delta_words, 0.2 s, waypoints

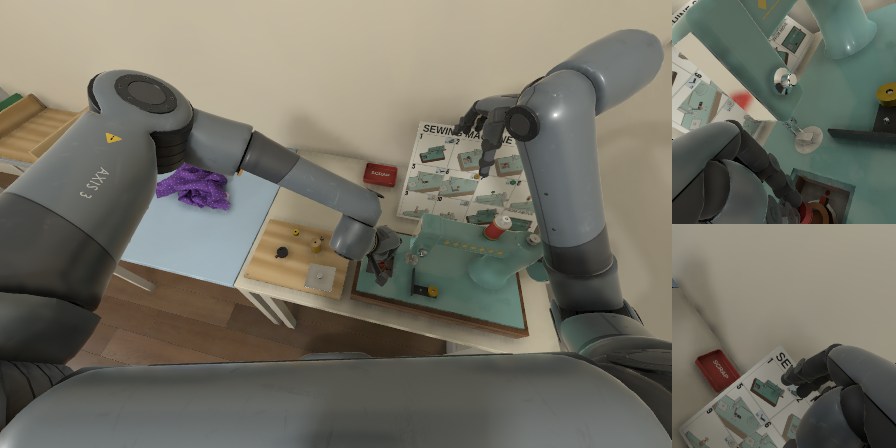R 275 334 394, 5 100 4, -8 -3 100, 96, tips 17 -13 122, 29 106 123, 6 107 125, -18 107 121. L 123 605 281, 0 100 -1, -78 0 -62, 0, tips 15 -40 124, 24 -53 125, 6 -44 64, -13 -41 57. Base. Camera 696, 0 84 54, 100 0 0

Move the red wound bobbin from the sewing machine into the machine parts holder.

R up 1 near 1 tipaway 0t500500500i500500500 L left 38 up 9 away 10 cw 1t502490497i499510496m500499500r500500500 B500500500
